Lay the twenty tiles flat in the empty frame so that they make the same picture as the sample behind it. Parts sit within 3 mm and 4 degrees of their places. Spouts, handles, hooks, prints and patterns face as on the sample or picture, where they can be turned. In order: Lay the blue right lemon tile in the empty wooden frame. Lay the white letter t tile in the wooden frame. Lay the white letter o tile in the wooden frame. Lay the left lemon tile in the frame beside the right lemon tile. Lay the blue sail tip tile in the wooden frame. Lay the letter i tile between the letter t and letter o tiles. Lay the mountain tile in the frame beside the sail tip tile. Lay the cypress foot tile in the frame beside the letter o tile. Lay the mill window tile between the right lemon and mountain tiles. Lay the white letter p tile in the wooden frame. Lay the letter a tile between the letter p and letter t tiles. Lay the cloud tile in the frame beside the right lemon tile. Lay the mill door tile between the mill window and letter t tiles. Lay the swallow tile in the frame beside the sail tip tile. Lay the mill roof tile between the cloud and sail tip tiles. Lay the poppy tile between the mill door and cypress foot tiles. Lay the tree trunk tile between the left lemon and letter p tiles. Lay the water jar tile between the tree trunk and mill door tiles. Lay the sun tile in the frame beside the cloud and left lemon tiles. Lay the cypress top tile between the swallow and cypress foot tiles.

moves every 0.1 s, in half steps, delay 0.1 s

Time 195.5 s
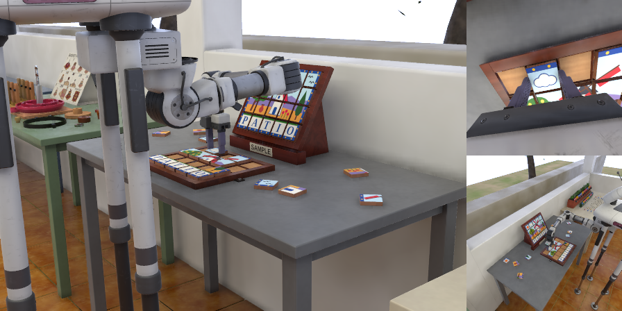C515 R484625733501600500560499420055e536554660

hold
hold
hold
hold
hold
R503480495500502500500
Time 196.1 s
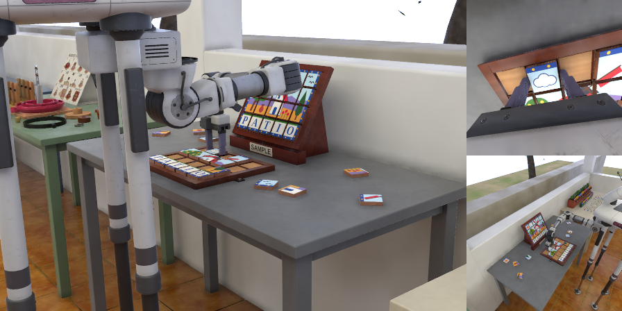C515 R484625733501600500560499420062e536554660

R510462485500506500503
R525460457500518500500
R540472430500528500500
R551486414499536502500
R551494409499538502500
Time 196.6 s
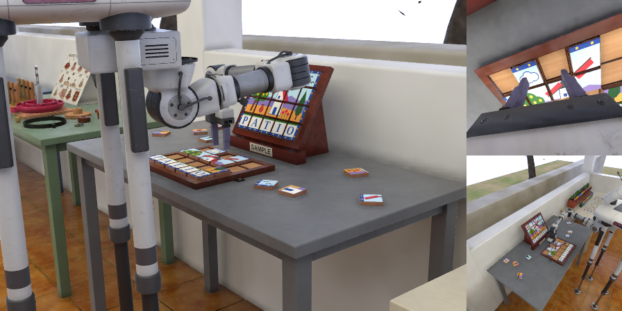C515 R491618721501600500545500411065e544549648

R552500407500540500500
R553500406498540499500
R553500406498540499500e532492395
R552500407500538500500e525498395
R552500407500538500500
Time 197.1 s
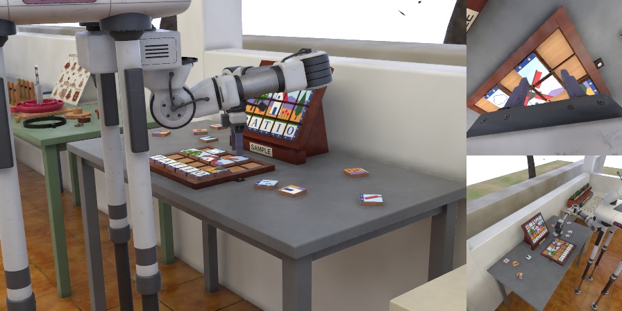C515 R503618699501600500515500401065e552546627

R555500407497538501500
R553502406497540501500
R553500406499540502500
R552500407500538500500
R552500407498538499500
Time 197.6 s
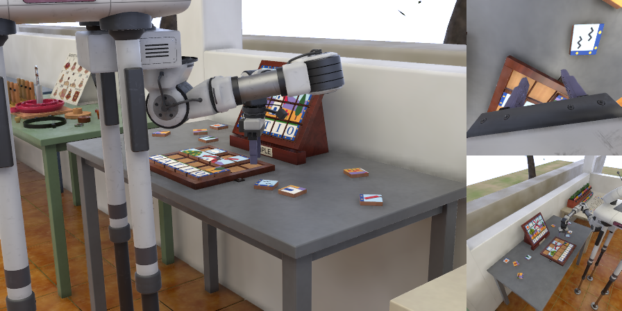C515 R517618676500600500481500402065e554544597

R552500407498538499500
R553500406500540500500
R555502407500540500500e453500384
R552504407500538500500e446504395
R549512415497536501500e449504408
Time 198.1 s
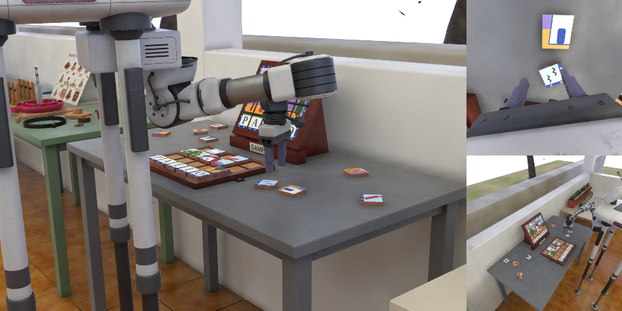C515 R531618652500600500448500414065e546543566

R544522424498532499500e453508425
R531530444498524499500
R520532465500514500500
R509522487500506500500
hold
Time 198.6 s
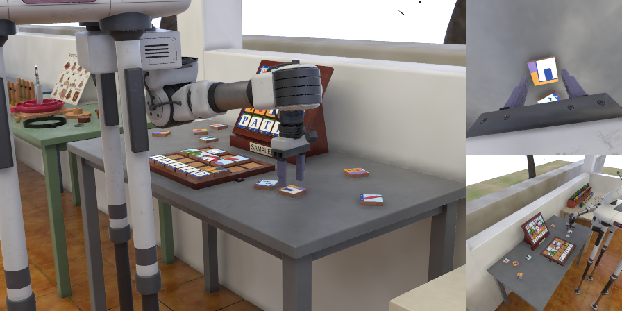C515 R540625637500600499431499428065e535546549

hold
hold
R500510500
R500520500
R502522501
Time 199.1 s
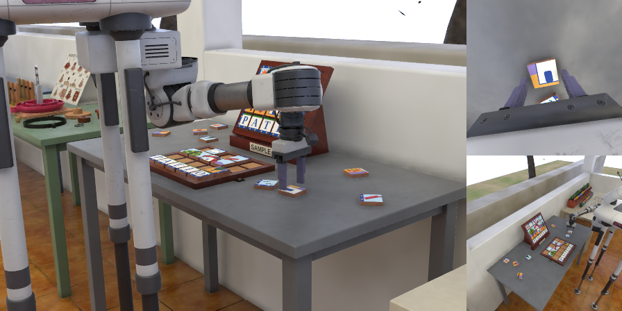C515 R540627637500600499431499427065e536547549

R502516501
hold
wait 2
R500500500500500500486
hold
hold
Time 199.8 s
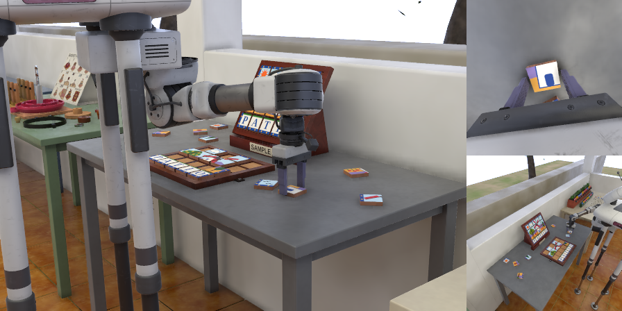C515 R540629637500600499431499427065e536548550

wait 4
R500500500500500500495
hold
hold
R498476499
R495452504500498500500
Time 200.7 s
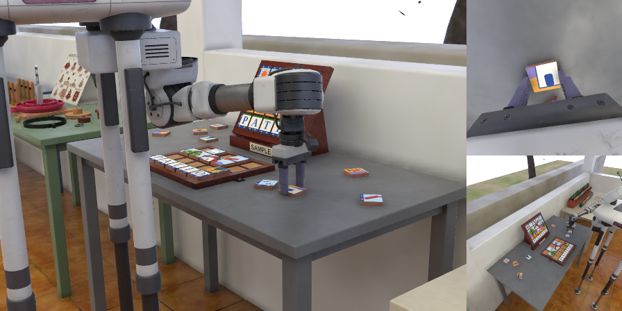C515 R540629637500600499431499427055e536547549

R477442521500486500500
R455448540500474500500
R439464554500466500500
R433480560499462502500
R431492563499460502500
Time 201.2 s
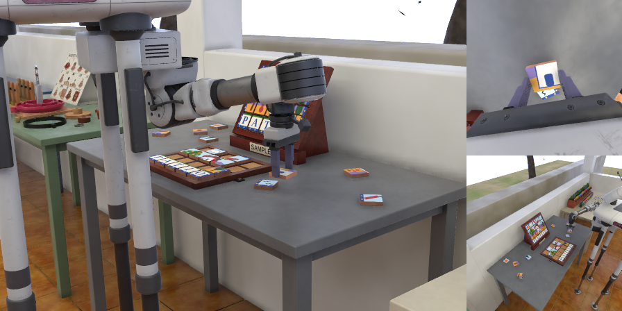C515 R532617644500600499443500418055e539542555

R432498566500460500500
R430500565500462500500
R431500563502462501500
R431498563502460501500e531510603
R431498563502460501500
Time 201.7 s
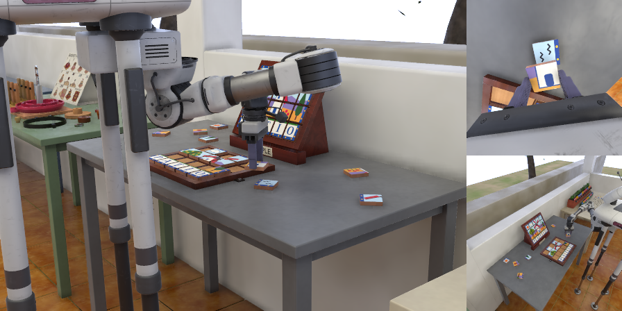C515 R513616662500600499478499403055e551541584

R431500563500460500500
R431500563500462500500
R431500563500462500500
R431498563500460500500
R431498563502460501500
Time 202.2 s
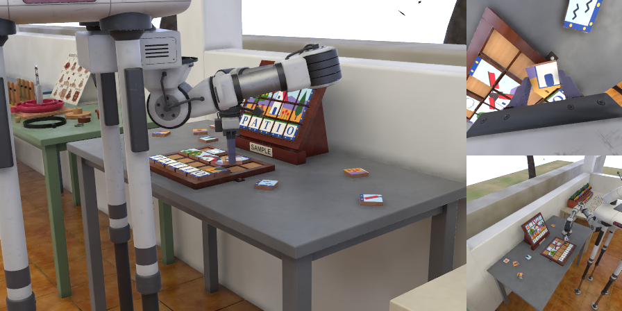C515 R496616676501600499509499400055e554542608

R431500563502460501500
R433500564500462500500
R433502564500462500500e469514604
R435506561500464500500
R441512552502466501500
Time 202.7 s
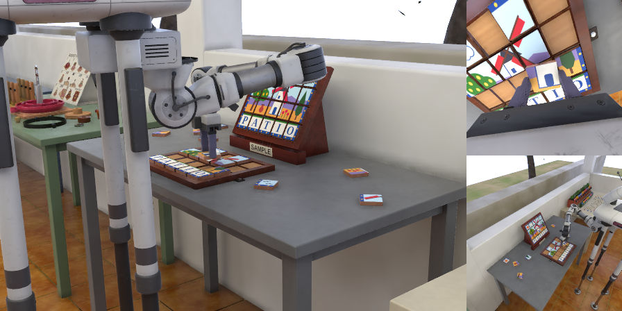C515 R477617694501600499546499411055e546545641

R455516540502474501500
R470520528502482501500
R486514515
hold
R500498500500500500500
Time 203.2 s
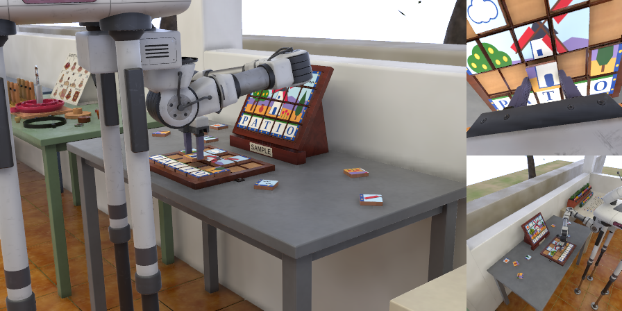C515 R468620701501600500560499420055e542547651

hold
R500502500
R500512500
R498522499
R498524499
R498518499500500500510
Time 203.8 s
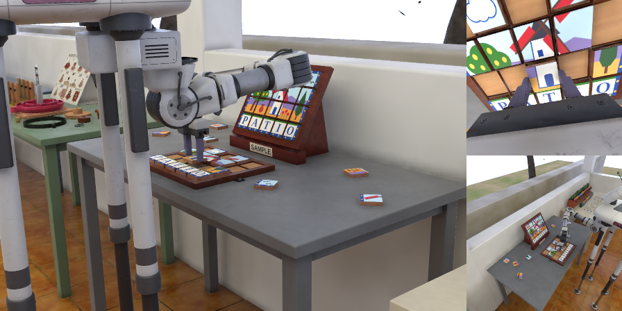C515 R468623701501600500560499420055e542549651

R500510500500500500506
hold
hold
hold
hold
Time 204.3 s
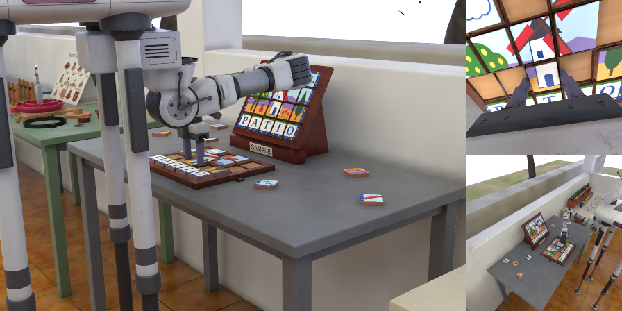C515 R468625701501600500560499420065e542550651

hold
hold
R505478496500502500500
R513460487500506500504
R534460469500518500500
R555476452500530500500
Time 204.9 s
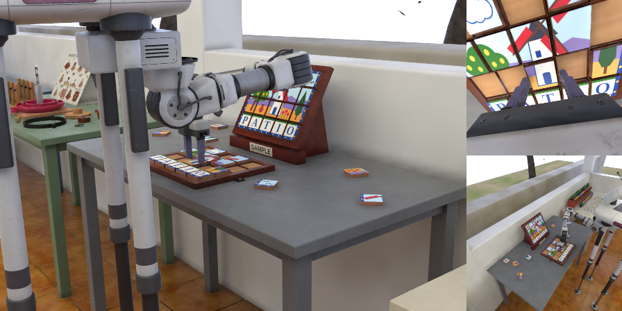C515 R469621700501600500559499419061e543547650

R568488439500536500500
R572494432500538500500
R574498433500540500500e532494387
R574500433500540500500e524496385
R574500433498540499500e518498383
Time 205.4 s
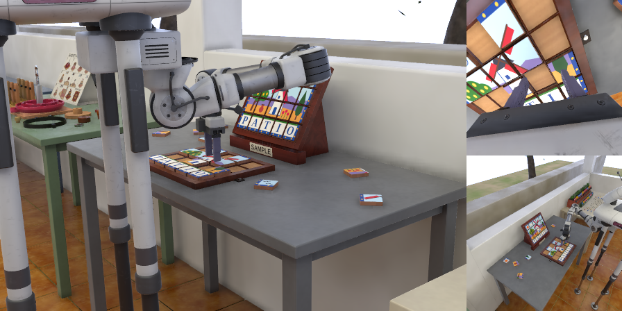C515 R488618684500600500528500404065e553543619

R572500432498538499500
R572500432500538500500
R574500433500540500500
R574502433498540499500
R573506435498538499500
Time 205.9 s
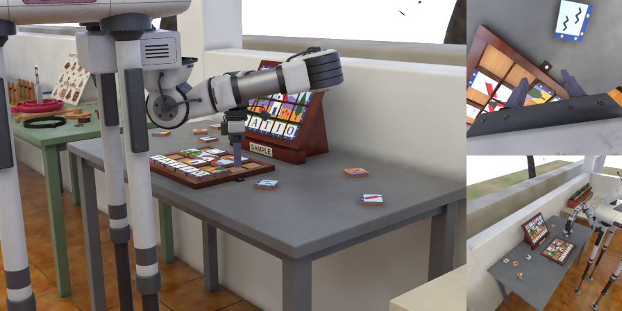C515 R507618667500600500494500400065e552542588

R568514439500536500500
R562522444500534500500
R546530458500524500500
R528532475498514499500
R512520489498506499500
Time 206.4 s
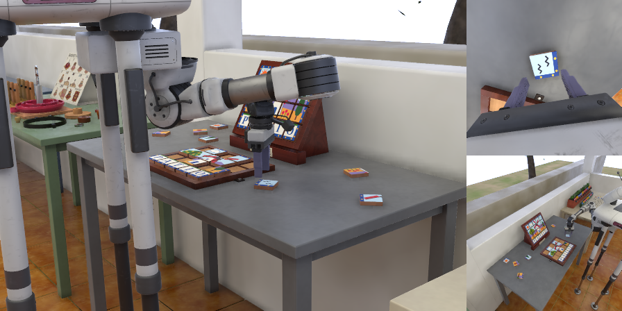C515 R521622654500600500468500405065e547544570

hold
hold
R500500500500500500500
R500502500
R500512500
R501520503
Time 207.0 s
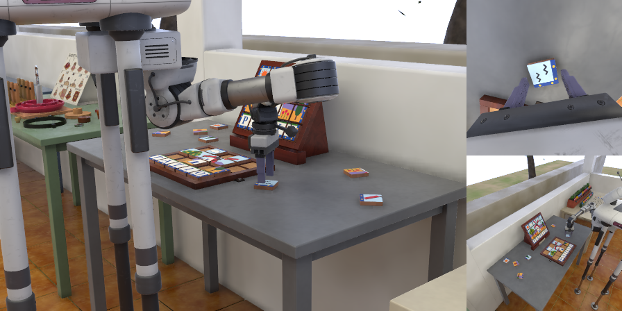C515 R523625653500600499465499406065e547545568

R501522503
R500516500500502500500
R500508500
hold
hold
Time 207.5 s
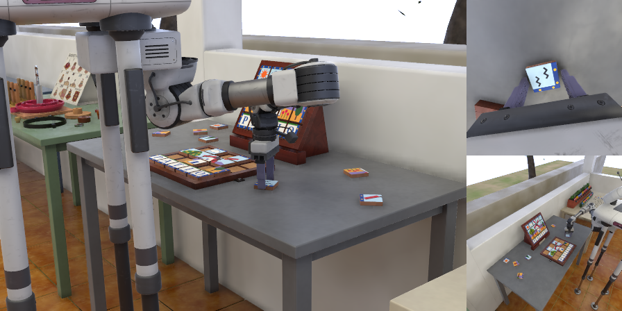C515 R523629653500600499464499407065e548547569

R500500500500500500486
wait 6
R500500500500500500495
hold
hold
R500476500
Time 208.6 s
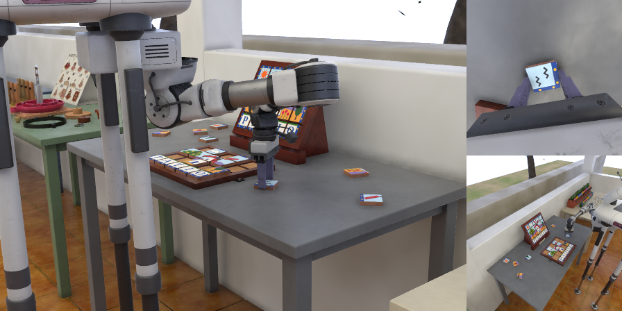C515 R523629653500600499464499407055e548547569

R500454504500496500500
R496444521500484500500
R490452541500472500500
R489466555500464500500
R489480555500462500500
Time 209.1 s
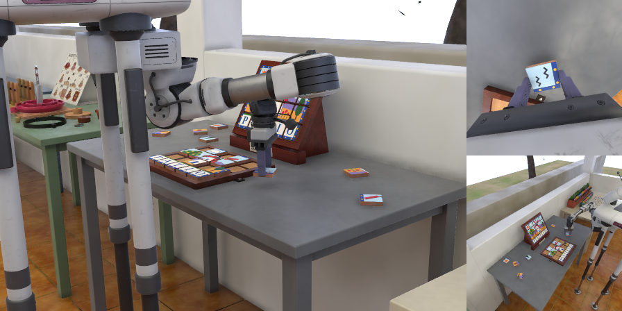C515 R521618658500600499477499403055e549542576

R489488555500464500500e521510561
R489492555500464500500e518512564
R489496555500464500500
R489498555500464500500
R487500554502464501500
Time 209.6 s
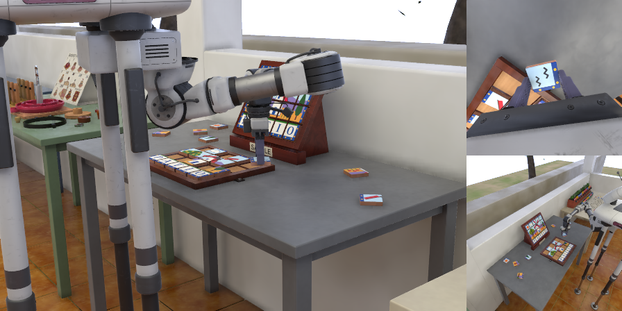C515 R518616672501600499510499400055e553543592

R489500555502462501500
R489502555500462500500
R489504555500464500500
R487506554501464498500
R488508552501464498500
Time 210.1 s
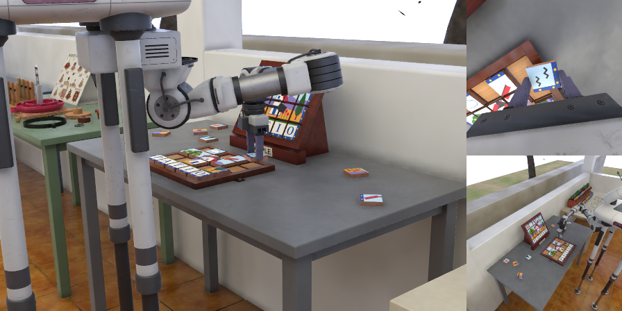C515 R515617686500600499541499409055e555546607

R489514547500468500500
R492520538500468500500
R496514521502448501500
R499504509502422501500
R501498503500408500500
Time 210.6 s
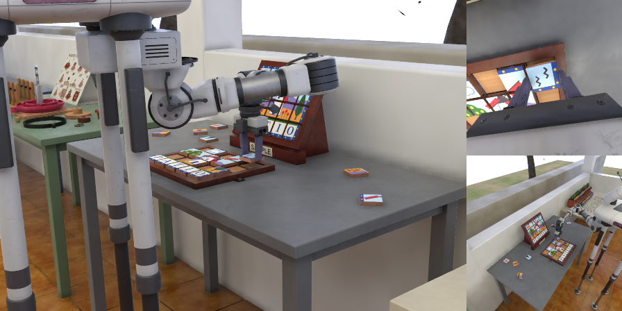C515 R513620695501600500573499431055e554549616

R500500500500404500500
R500500500500404500500
R501498498500404500500
R500498500500404500500e501512498
R500500500500406500500
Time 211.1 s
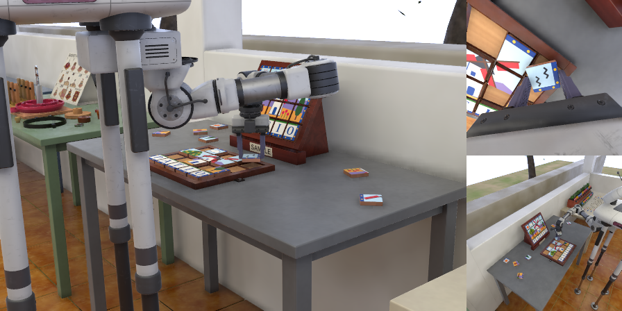C515 R513620696501600501600499509055e555551615

R500500500500418500500
R500498500500434500500
R498498499500460500500
hold
hold
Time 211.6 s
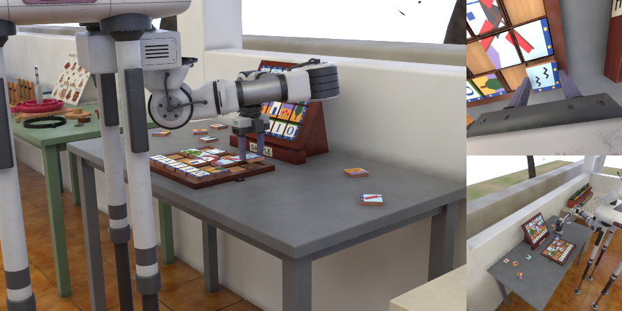C515 R513620695500600501580499561055e555552615

hold
R500512500
R500524500
R500526500
R500518500500500500510
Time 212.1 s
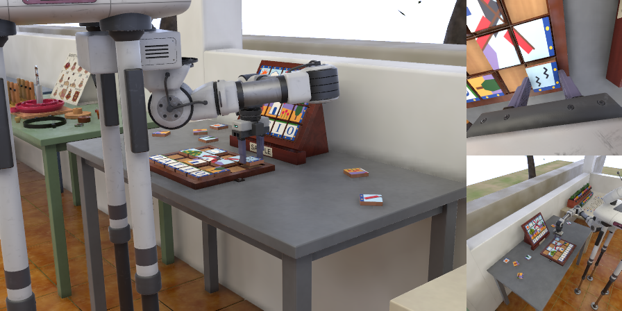C515 R513624695500600501580499560055e555554615

R500510500500500500506
hold
hold
hold
hold
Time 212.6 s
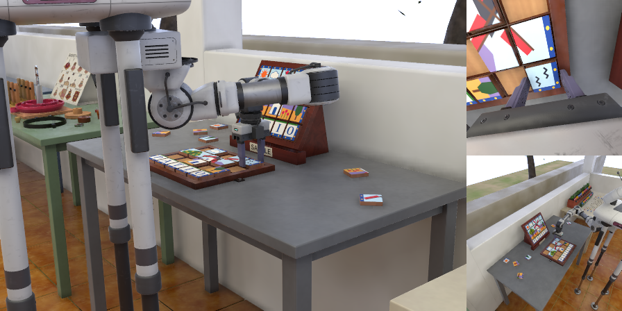C515 R513625695500600501580499560061e555554615

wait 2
R503478495500498500500
R511460486500496500504
R536458462500490500500
R559474438500484500500
R574486421500478500500
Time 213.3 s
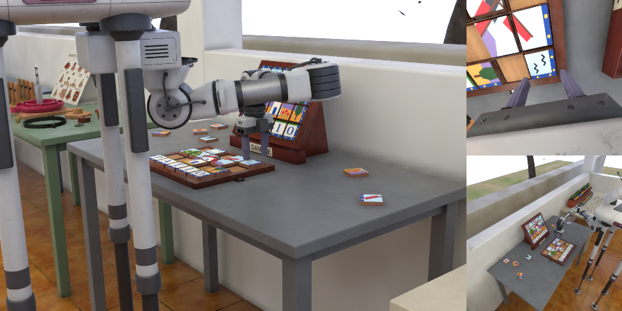C515 R518619690500600501577499564062e555551610

R578494415500476500500
R579500413498476499500e485508386
R579502413498478499500
R581500414498476499500
R582500412500476500500
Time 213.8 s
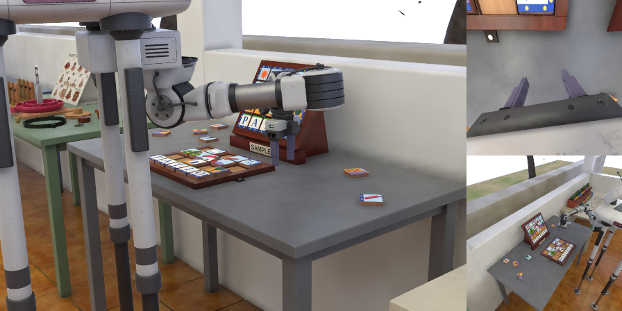C515 R540618667500600501560499580065e551551576

R580500411500476500500
R580500411498476499500
R581500414498476499500
R581500414498476499500
R581500414500476500500
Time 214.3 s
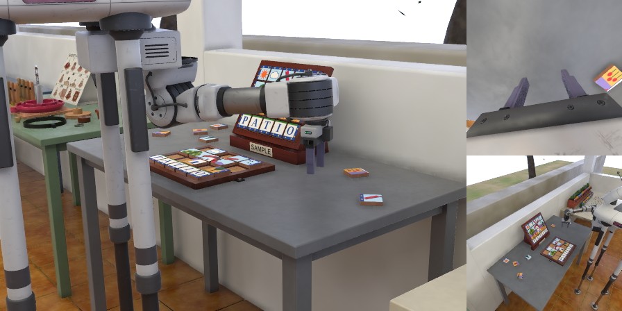C515 R561618645500600501542499591065e541552556

R581500414500476500500
R581502414500478500500e469510459
R578504415498478499500e474512467
R575512420498478499500
R567522429498480499500
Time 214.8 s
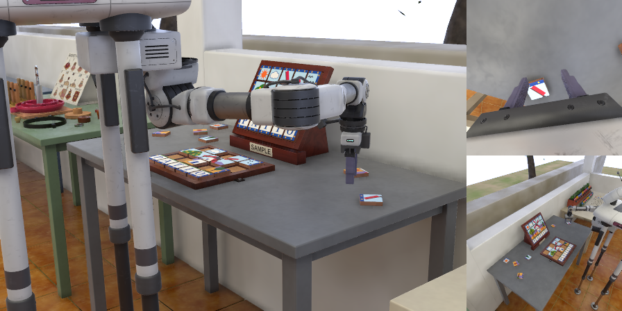C515 R580618625500600501525499597065e535554547

R547530449500486500500
R527532470500492500500
R513522487
R505508496498498499500
hold
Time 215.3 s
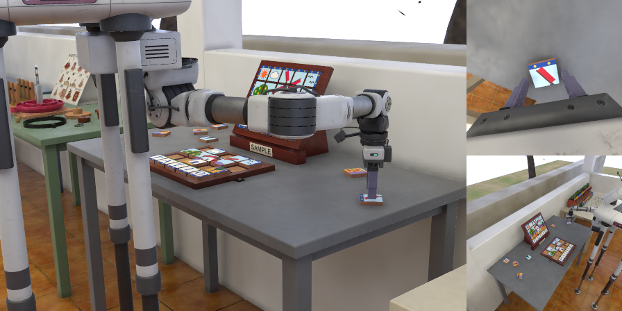C515 R589625616499600501516499599065e533558544

hold
R499510502
R501518503
R501520503
R500514500
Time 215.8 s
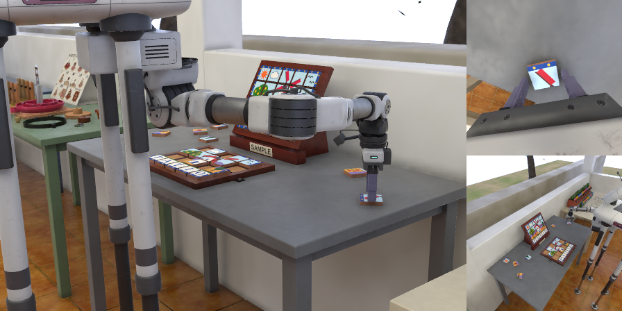C515 R589627616500600501516499599065e533559544

hold
hold
hold
R500500500500500500486
hold
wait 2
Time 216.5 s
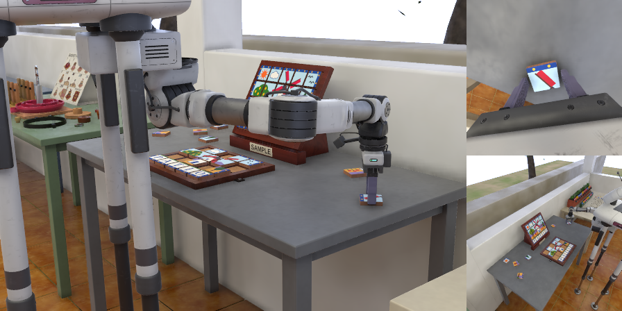C515 R589628616500600501516499599060e533560544

hold
hold
R500500500500500500495
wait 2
R499476502
R496452507500504500500
R477440525500516500500
R457446549500530500500
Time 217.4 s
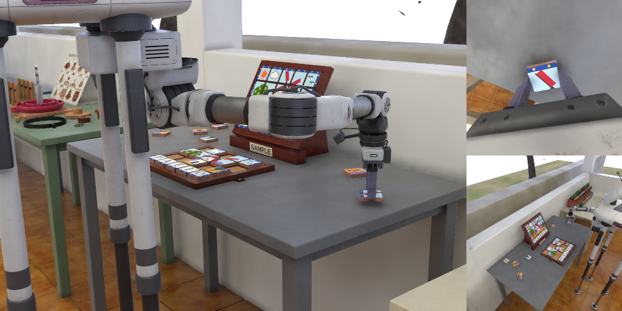C515 R588624616500600501517499599055e533557544

R446464563500540500500
R442480565500542500500
R441492567502542501500
R441496567502542501500
R441500567500542500500e524498532
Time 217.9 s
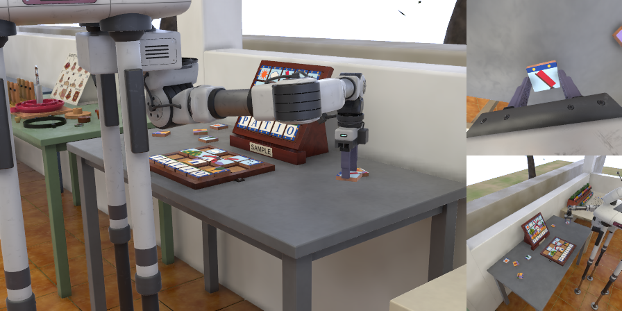C515 R574615632500600501550499586055e537551550

R441500567500542500500
R441500567500542500500
R441500567502542501500
R441500567502542501500
R442500565500542500500
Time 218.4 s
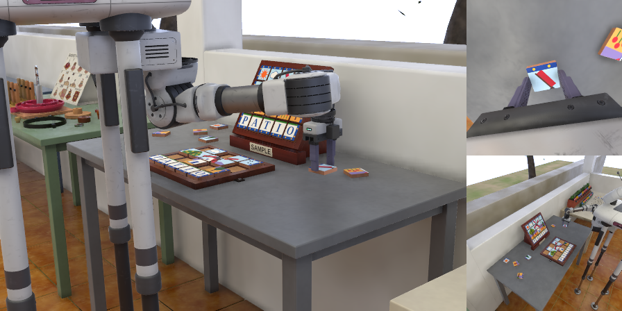C515 R558616649500600501578499562055e544550561

R442498565500542500500
R441498567500542500500
R441500567503542499500
R441500567501542498500
R444500566500544500500
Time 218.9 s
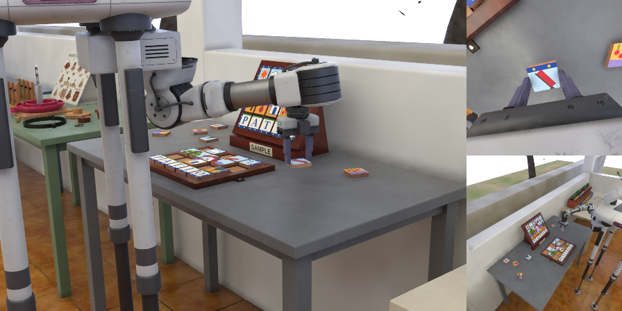C515 R545615664501600500594499533055e549547574

R444498566500544500500
R442500565502542501500e516500579
R441500567502542501500e514502582
R441500567502542501500
R442498565500542500500
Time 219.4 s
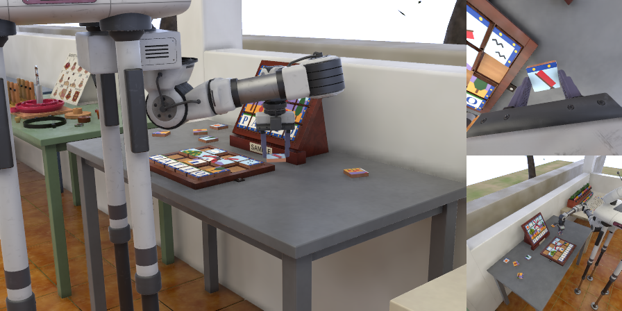C515 R529616681501600500600499496055e554546594

R442498565500542500500
R441498567500542500500
R441500567500542500500
R441500567502542501500
R442500565502542501500
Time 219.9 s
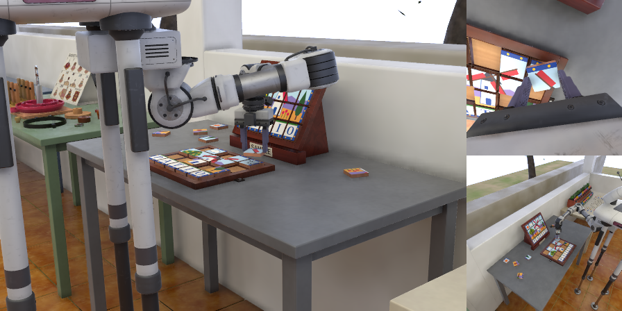C515 R513616700501600499590499457055e553544622

R442500565501542498500
R442502565501542498500
R442506565500542500500
R449516558502536501500
R460524548502530501500
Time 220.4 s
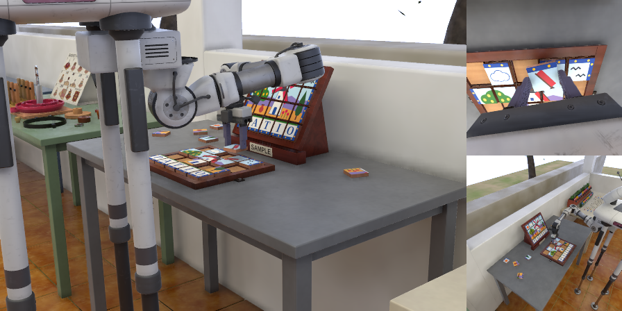C515 R499616714501600499571499430055e547543639

R478518526500518500500
R492508509
hold
hold
R500498500
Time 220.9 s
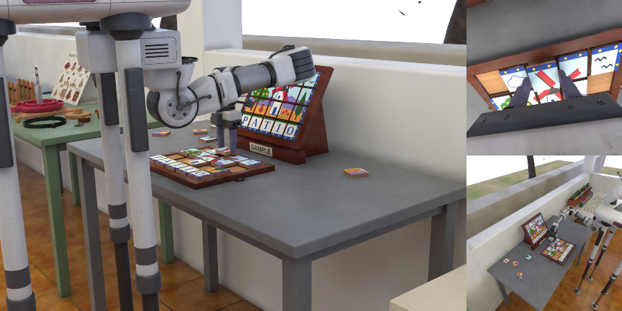C515 R494620721501600499560499420055e544545647

hold
R500504500
R500514500
R499518502
R499516502
R500510500502500501510
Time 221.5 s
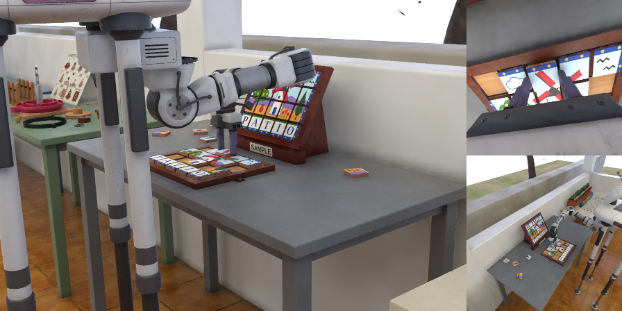C515 R493622721501600499560499420055e543546648

R501506498500500500506
hold
hold
R500498500
hold
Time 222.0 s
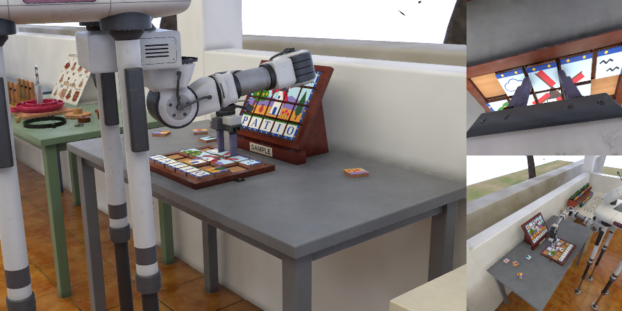C515 R493624721501600499560499420055e544547648

hold
hold
hold
hold
R510484492
R525470480500502500504
